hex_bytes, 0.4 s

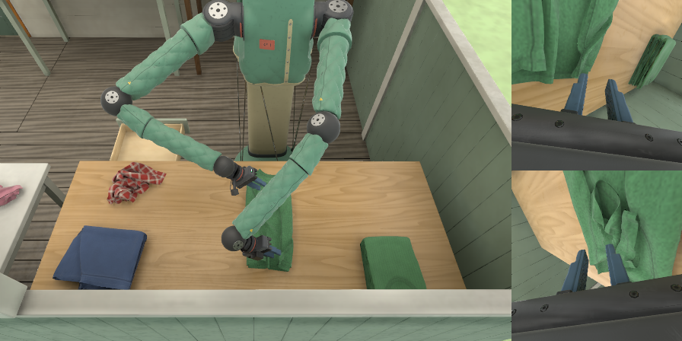R 29 1208 766, 73 68 -1, -68 73 -2, 26. L 79 1209 457, 72 69 0, 69 -72 3, 27. Base. Camera 2116, 0 82 57, 100 -1 0

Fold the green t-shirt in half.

9A28636F269B75E56CB227DB8DF8769AD8DE538B17800800800
